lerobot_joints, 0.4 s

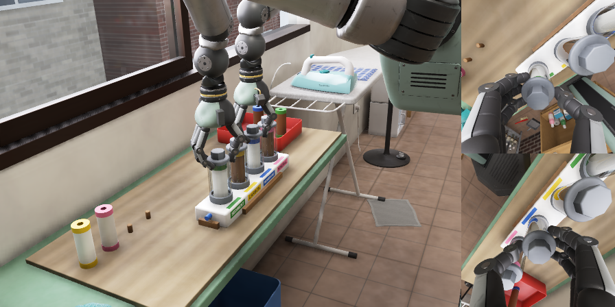R joints 102 17 -110 103 -71 7 129, 487 -47 983, 0 1 -100, 70 72 1, 47, tips 0 -32 144, 23 24 146, 0 33 147, -23 24 146. L joints 114 24 -127 110 -58 11 -142, 489 134 985, 0 0 -100, -69 -72 -1, 47, tips 0 33 144, 23 -22 145, 0 -32 146, -23 -23 145. Torso joints 806. Base. Camera -43 979 1424, 47 -79 -39, -87 -49 -6
{"right_j1.pos": 101.7, "right_j2.pos": 17.2, "right_j3.pos": -110.2, "right_j4.pos": 102.5, "right_j5.pos": -70.7, "right_j6.pos": 7.1, "right_j7.pos": 128.7, "right_grip.pos": 37, "right_thumb_x.pos": 0.0, "right_thumb_y.pos": -31.7, "right_thumb_z.pos": 144.2, "right_index_x.pos": 23.0, "right_index_y.pos": 24.1, "right_index_z.pos": 146.2, "right_middle_x.pos": 0.0, "right_middle_y.pos": 33.3, "right_middle_z.pos": 146.7, "right_ring_x.pos": -23.0, "right_ring_y.pos": 24.0, "right_ring_z.pos": 146.2, "left_j1.pos": 113.5, "left_j2.pos": 24.4, "left_j3.pos": -126.9, "left_j4.pos": 110.1, "left_j5.pos": -58.4, "left_j6.pos": 11.0, "left_j7.pos": -141.7, "left_grip.pos": 38, "left_thumb_x.pos": 0.0, "left_thumb_y.pos": 33.0, "left_thumb_z.pos": 144.2, "left_index_x.pos": 23.0, "left_index_y.pos": -22.2, "left_index_z.pos": 145.3, "left_middle_x.pos": 0.0, "left_middle_y.pos": -32.0, "left_middle_z.pos": 146.3, "left_ring_x.pos": -23.0, "left_ring_y.pos": -23.2, "left_ring_z.pos": 145.5, "t1.pos": 806.4, "forward.pos": 0.0, "left.pos": 0.0, "turn_left.pos": 0.0}

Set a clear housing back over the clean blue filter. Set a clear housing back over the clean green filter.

{"right_j1.pos": 101.9, "right_j2.pos": 16.9, "right_j3.pos": -110.7, "right_j4.pos": 102.2, "right_j5.pos": -70.4, "right_j6.pos": 7.5, "right_j7.pos": 123.3, "right_grip.pos": 39, "right_thumb_x.pos": 0.0, "right_thumb_y.pos": -32.7, "right_thumb_z.pos": 144.2, "right_index_x.pos": 23.0, "right_index_y.pos": 25.1, "right_index_z.pos": 146.2, "right_middle_x.pos": 0.0, "right_middle_y.pos": 34.3, "right_middle_z.pos": 146.7, "right_ring_x.pos": -23.0, "right_ring_y.pos": 25.0, "right_ring_z.pos": 146.2, "left_j1.pos": 112.9, "left_j2.pos": 25.0, "left_j3.pos": -126.2, "left_j4.pos": 109.5, "left_j5.pos": -58.8, "left_j6.pos": 11.2, "left_j7.pos": -137.2, "left_grip.pos": 39, "left_thumb_x.pos": 0.0, "left_thumb_y.pos": 34.0, "left_thumb_z.pos": 144.3, "left_index_x.pos": 23.0, "left_index_y.pos": -23.2, "left_index_z.pos": 145.3, "left_middle_x.pos": 0.0, "left_middle_y.pos": -33.0, "left_middle_z.pos": 146.3, "left_ring_x.pos": -23.0, "left_ring_y.pos": -24.2, "left_ring_z.pos": 145.4, "t1.pos": 806.2, "forward.pos": 0.1, "left.pos": -0.1, "turn_left.pos": 0.0}
